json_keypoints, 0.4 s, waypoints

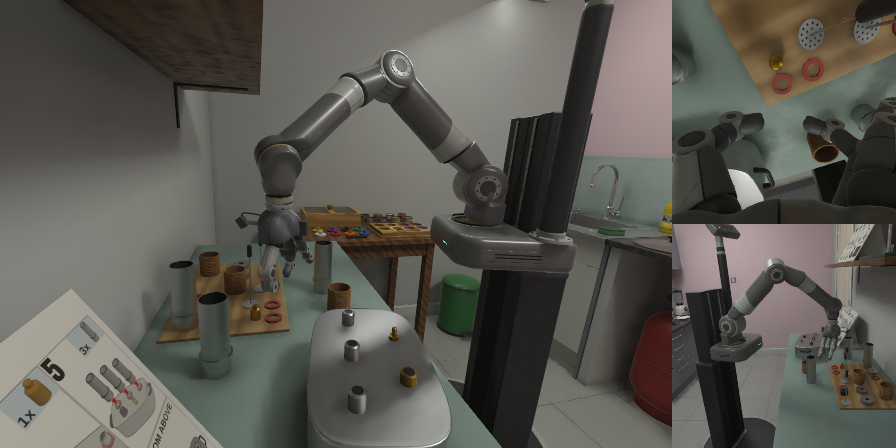R 581 222 110, -1 -4 -100, -21 -98 5, 48, tips 0 -37 158, 30 122 159, 0 34 160, -30 122 159. Base. Camera 446 896 419, 2 -97 -24, -100 -3 4
{"arm": {"points": [582.8, 227.6, 229.9, 588.3, 255.5, 108.4, 574.4, 189.0, 111.6], "thumb": [0.0, -36.8, 157.8], "index": [30.3, 122.1, 159.3], "middle": [0.0, 34.4, 160.1], "ring": [-30.3, 122.1, 159.4]}, "base": [0.0, 0.0, 0.000]}

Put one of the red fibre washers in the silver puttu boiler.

{"arm": {"points": [602.1, 222.4, 184.6, 612.2, 248.9, 63.0, 587.3, 184.7, 66.5], "thumb": [0.0, -37.6, 158.6], "index": [30.3, 125.8, 155.8], "middle": [0.0, 34.8, 160.2], "ring": [-30.3, 124.8, 156.8]}}
